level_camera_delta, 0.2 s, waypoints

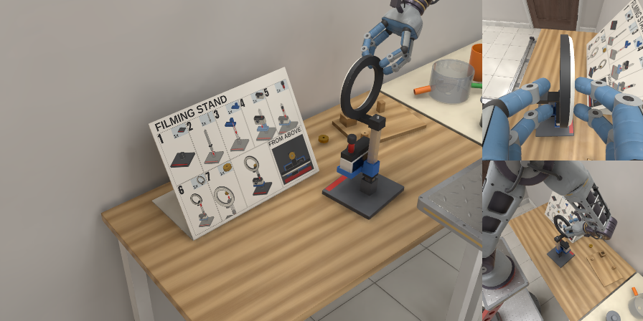R 307 681 1275, -55 63 -55, -71 -1 70, 27, tips 19 -22 146, 18 22 146, -18 21 146, -18 -21 146. Camera 1030, -1 60 80, 100 2 0

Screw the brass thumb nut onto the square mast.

R507491507500500500504t500497501i500504501m500504501r500496501
